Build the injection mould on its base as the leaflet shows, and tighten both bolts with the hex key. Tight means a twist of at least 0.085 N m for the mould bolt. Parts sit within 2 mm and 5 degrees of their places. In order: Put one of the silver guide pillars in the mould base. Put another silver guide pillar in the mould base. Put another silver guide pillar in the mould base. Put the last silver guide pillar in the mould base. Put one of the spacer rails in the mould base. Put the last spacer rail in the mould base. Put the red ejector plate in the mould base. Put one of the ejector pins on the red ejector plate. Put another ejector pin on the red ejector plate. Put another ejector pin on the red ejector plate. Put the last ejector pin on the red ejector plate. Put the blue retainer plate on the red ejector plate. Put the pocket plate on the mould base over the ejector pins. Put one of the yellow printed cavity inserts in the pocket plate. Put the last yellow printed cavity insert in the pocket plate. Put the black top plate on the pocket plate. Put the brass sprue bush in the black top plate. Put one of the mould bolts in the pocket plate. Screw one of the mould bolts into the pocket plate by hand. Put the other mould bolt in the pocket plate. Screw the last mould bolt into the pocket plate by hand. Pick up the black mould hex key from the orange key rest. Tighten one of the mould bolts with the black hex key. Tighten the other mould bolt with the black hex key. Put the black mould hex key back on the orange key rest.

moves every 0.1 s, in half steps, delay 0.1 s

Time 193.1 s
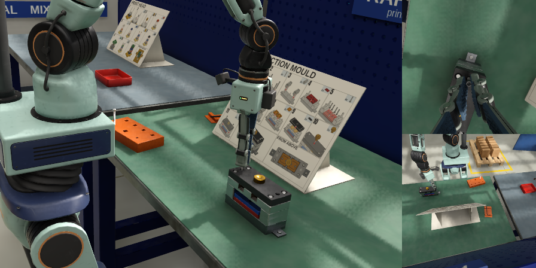C523 R533612476501600499545500590009e475476467

R500510500e508504499
R500512500e508506499
R498512500e508506499
R502506502
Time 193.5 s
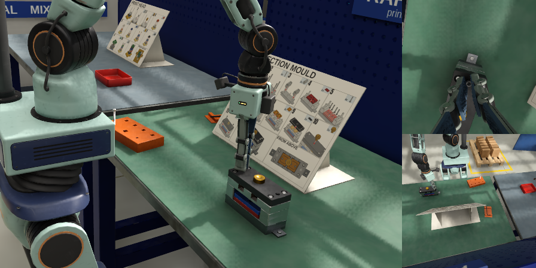C523 R532614476501600500545500589009e476477466

hold
R502500500
hold
hold
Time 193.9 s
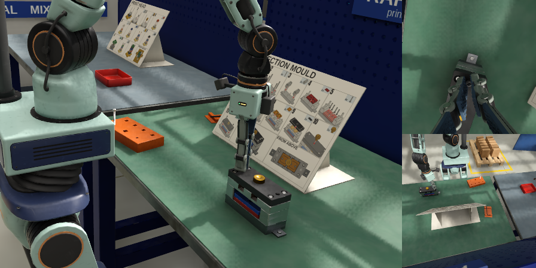C523 R532614476500600499545501589009e476477466

hold
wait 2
R502500502500500500508
hold
R502500502500502500500
